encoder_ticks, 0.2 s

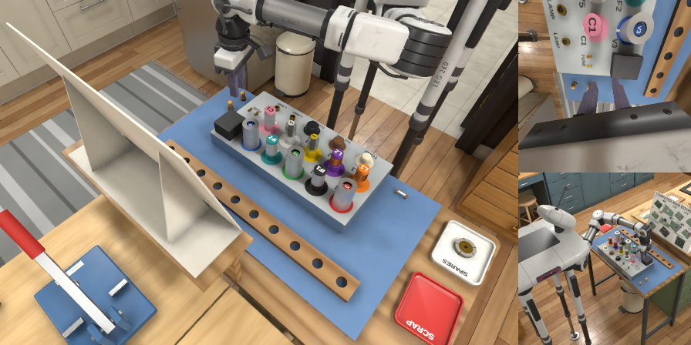R joints -34 110 81 108 68 92 -3, 658 -183 1026, 0 0 -100, 95 30 0, 26. Torso joints 614. Base. Camera 1123 299 1572, -45 -39 -80, -66 75 0
1665,3300,2969,3275,2825,3097,2010,26,614,0,0,2048

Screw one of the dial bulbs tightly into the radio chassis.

1713,3284,2994,3293,2847,3074,1691,26,613,0,0,2048
